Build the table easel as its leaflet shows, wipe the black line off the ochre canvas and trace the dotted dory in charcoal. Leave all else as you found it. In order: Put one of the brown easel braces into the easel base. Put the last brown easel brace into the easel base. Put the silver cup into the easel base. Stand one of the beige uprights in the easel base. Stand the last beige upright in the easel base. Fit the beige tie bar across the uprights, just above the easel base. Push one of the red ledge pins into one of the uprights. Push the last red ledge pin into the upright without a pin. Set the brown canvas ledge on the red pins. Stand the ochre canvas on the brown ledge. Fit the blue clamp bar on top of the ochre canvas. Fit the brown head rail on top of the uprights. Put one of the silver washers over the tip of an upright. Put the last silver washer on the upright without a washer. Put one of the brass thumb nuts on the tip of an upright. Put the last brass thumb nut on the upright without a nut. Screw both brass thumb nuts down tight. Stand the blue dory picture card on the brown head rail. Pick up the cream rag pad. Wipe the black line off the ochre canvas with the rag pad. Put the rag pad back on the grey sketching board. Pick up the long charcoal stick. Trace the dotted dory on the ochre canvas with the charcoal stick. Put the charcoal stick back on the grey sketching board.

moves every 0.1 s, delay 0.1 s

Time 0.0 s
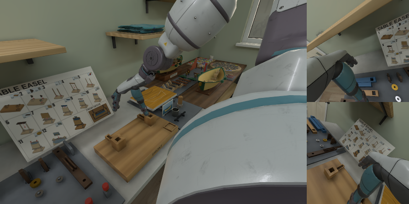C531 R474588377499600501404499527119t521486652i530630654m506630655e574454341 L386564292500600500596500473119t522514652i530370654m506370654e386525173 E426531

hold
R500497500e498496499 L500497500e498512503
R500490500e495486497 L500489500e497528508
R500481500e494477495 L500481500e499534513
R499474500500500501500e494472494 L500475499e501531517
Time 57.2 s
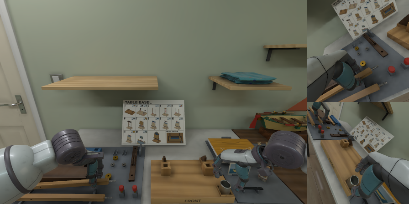C520 R577619357499600500447500585054t521521653i534595655m509596655e666568249 L439628362504599484505484401012t521457653i531426655m506424655e351586270 E500520

R524460494495493497500 L514466494500497495500
R529458493495492498500 L523462490500496491500e502492507
R530457491496491498500 L530460486499494488500e502493508
R532457491500491500500 L533458484499494486500t505467486m500514493e505496509
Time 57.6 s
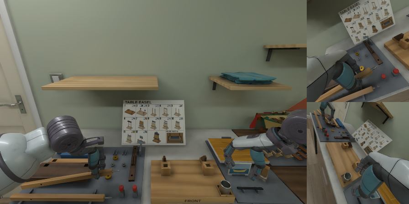C520 R587602354502600494439506579054t521521653i534595655m509596655e667562246 L448613359516598485509483402012t521457653i531426655m506424655e352583272 E500520

R533459491504491502500 L534459484499494486500e505498509
R535462491509492505500 L535459484499493486500e507498511
R534466491512492507500 L536460484499494486500e509499513
R533468493514493508500 L537460486500495486500e511501515
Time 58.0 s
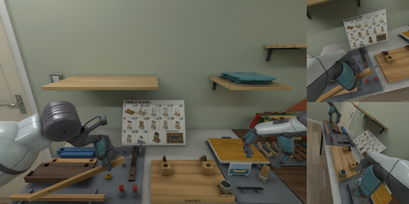C520 R601587351497600506429494570054t521521653i534595655m509596655e671554232 L463596352537592487515480403012t521458653i531426655m505425655e354582276 E500520

R532468494513493508500 L538461489500496486500e514500518
R532465496511494507500 L540462491500497486500
R533461498508494506500 L541464494501499487500
R531458501503494504500 L543465496502501487500
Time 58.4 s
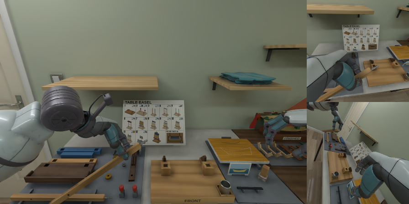C520 R614572350486597521425476561054t521521653i534595655m509596655e673547220 L480579348555583490515479403012t521458653i531426655m505425655e361583284 E500520

R529456503499495502500 L544466499502502488500
R525457505495495500500 L545468502503503488500
R523458505494496499500 L546470504503504488500
R518465504494497499500 L547471506504506488500e531504525
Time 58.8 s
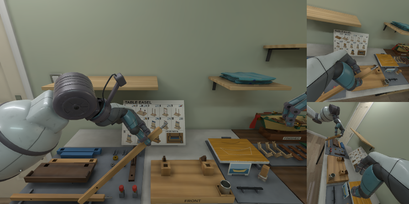C520 R624554351482597516421476556054t521521653i534595655m509596655e672550229 L499565348568573490507481402012t521458653i531426655m505425655e373585295 E500520

R514474503495498499500e495501525 L547471507504506489500e531504524
R507487502 L547473510504505488500e534507522
L548475513504505486500e536512519
R500501500 L548479518504504484500e537517516
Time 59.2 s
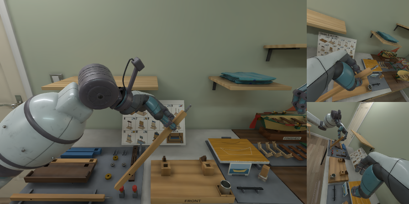C520 R628547351483598512419479555054t521521653i534595655m509596655e671550235 L519554352578561488496486401012t521458653i531426655m505425655e387588305 E500520

L547481521504503483500
L546484525503502482500
L545487528502502480500
L543490530502501479500
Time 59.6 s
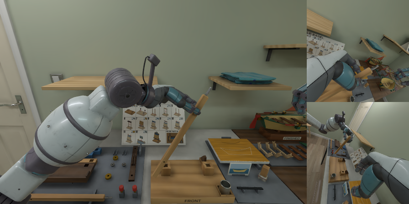C520 R628547351483598512419479556054t521521653i534595655m509596655e671550235 L539545362590540486488491401012t521458653i531426655m505425655e404596310 E500520

L542493532502500479500
L541493533502499479500e546528500
L540495532501499480500
L535501527501499482500e537520498
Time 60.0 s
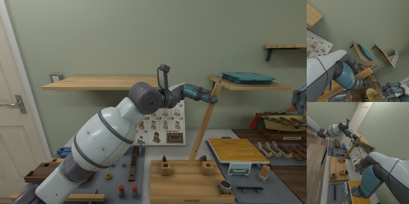C520 R628547351483598512419479556054t521521653i534595655m509596655e671550235 L557540375598514485485497401012t521458653i531426655m505425654e423607311 E500520

L528508522501499486500e521511498
L515516513500499491500e506508496
L505518505
R499500499 L499515501
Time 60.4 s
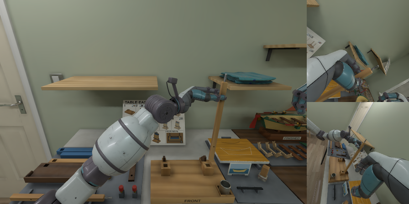C520 R628547351483598512419479556054t521521653i534595655m509596655e671550235 L565545381599500485485499401012t522458653i531426655m505425654e428611310 E500520

hold
L500501500
hold
hold
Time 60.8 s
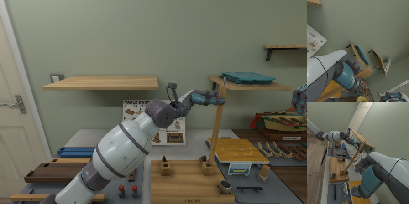C520 R628547351483598512419479556054t521521653i534595655m509596655e671550235 L564546381599500486486500401012t522458653i531426655m505425654e428612309 E500520

hold
L500500500
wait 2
L498500498500497500500
L496499497499493501500
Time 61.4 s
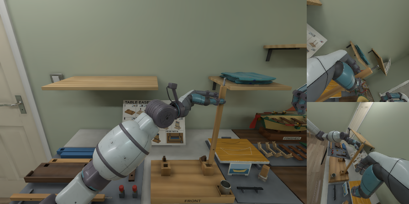C520 R628547351483598512419479556054t521521653i534595655m509596655e671550235 L564546381599500487487499401012t522458653i531426655m505425654e428613309 E500520

L495499496499491501500
L495498497499492501500e507511494
L497503498t506467486e499505497
L498506499e493500499
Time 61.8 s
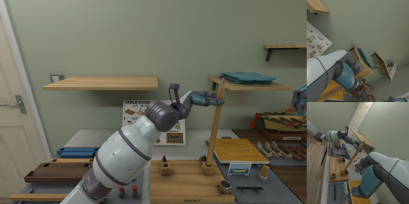C520 R628547351483598512419479556054t521521653i534595655m509596655e671550235 L562546380600501497497498400012t522458653i531426655m505425654e430617307 E500520

L499510500e493501498
L500511500e496504496
L501514500e497506495
L501519501e497508494
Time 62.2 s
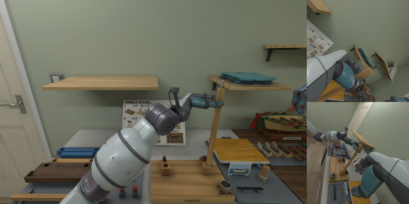C520 R628547351483598512419479556054t521521653i534595655m509596655e671550236 L562549380600501497497499400012t523458653i532426655m505425654e429618306 E500520

L501521502e497509493
L500522503e497509493
L500518503t502467487i497524490e498507495
L501516503e498506496
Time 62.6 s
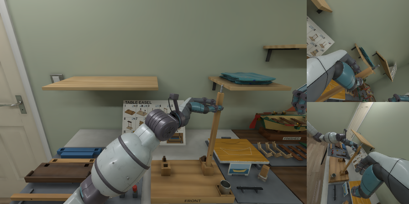C520 R628547351483598512419479556054t521521653i534595655m509596655e671550236 L562554380600500497497499400012t524458653i531426655m505425654e428621304 E500520

L501514502e498504496
L501515502e498504496
L501515502e498505496
L501516502t501467486i500523490e498505496
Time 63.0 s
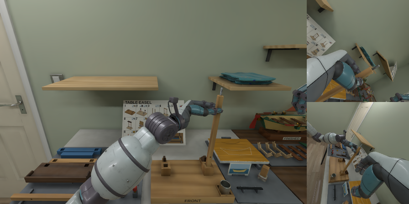C520 R628546351483598512419479556054t521521653i534595655m509596655e671550236 L562556380600500497497499400012t524458653i529426655m505425654e428622303 E500520

L501515502e498505496
L501514502e498504496
L501512502e499503497
Lt500467486i502522491e499502498
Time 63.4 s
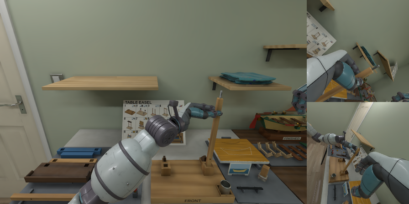C520 R628546351483598512419479556054t521521653i534595655m509596655e671550236 L562559380600500497497499400012t524458653i527426654m505425654e427623302 E500520

hold
hold
Lt498467487i500523491
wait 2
L501504501500500500500
L501501500t497474490i500517493m501510495
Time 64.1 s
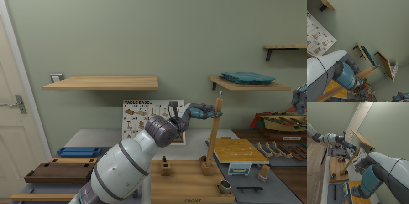C520 R628546351483598512419479556054t521521653i534595655m509596655e671550236 L562559380600500497497499400012t524458653i529426655m505425654e427623302 E500520

L501501500500500500500t499491497i500506498m501504498
Lt501500500i500499500m500499500
L500501500t500501500
Li500499500
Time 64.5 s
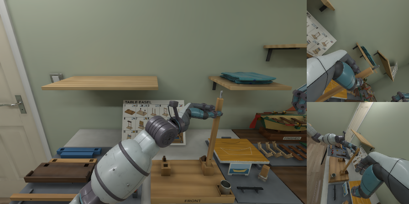C520 R628547351483598512419479556054t521521653i534595655m509596655e671550235 L562559380600500497497499400016t525460654i529424655m505424654e428623301 E500520

Lt500501500m500499500
Lt500502500i500498500m500497500
Lt499507500i500493500m500493500
Lt497510499i500490499m500490500
Lt497507500i501492500m500493500
